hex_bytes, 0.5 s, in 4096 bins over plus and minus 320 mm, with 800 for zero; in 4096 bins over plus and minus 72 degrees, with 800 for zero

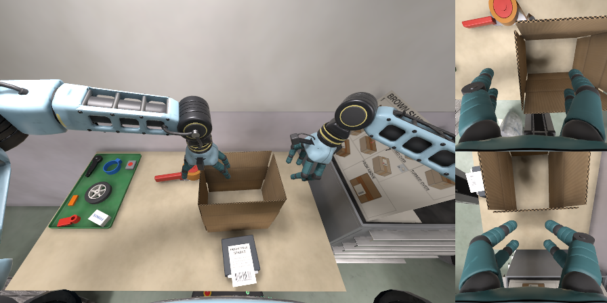R 214 429 294, -26 97 0, 0 0 100, 42, tips 19 -29 131, 19 29 131, -19 29 131, -19 -29 131. L -66 434 291, 0 99 11, 100 0 0, 112, tips 19 66 131, 19 -66 131, -19 -66 131, -19 66 131. Base. Head 0 50. Camera 752, 0 76 65, 100 0 0

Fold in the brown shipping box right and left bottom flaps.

7CF85595F8148077AAB7A8008278008007DD8018007D680080082E8047E384694D81A8007AE000800800800800800800800800800800800800800800800800800
